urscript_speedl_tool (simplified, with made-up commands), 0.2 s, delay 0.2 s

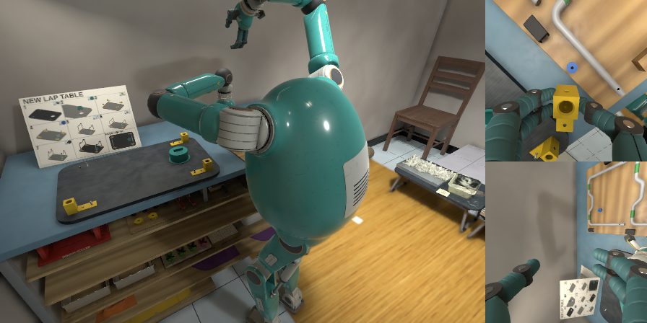R -43 125 1109, -41 62 67, 33 79 -52, 69, tips 0 -44 145, 12 43 147, -12 43 147. L -78 503 1047, 0 100 1, 97 0 -23, 23, tips 0 21 144, 12 -20 146, -12 -20 146. Base. Camera 1466, -1 54 84, 100 1 0

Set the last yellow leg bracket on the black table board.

right: speedl(in_tool([0.000, 0.000, 0.000, 0.00, 0.00, 0.00]), a=5)
right: rq_move(114)
right: set_thumb([0.000, 0.000, 0.000])
right: set_index([0.000, 0.000, 0.000])
right: set_middle([0.000, 0.000, 0.000])
left: speedl(in_tool([-0.112, -0.242, -0.009, 0.02, 0.00, -1.36]), a=5)
left: rq_move(237)
left: set_thumb([0.000, 0.000, 0.000])
left: set_index([0.000, 0.000, 0.000])
left: set_middle([0.000, 0.000, 0.000])
set_base([0.000, 0.000, 0.00])
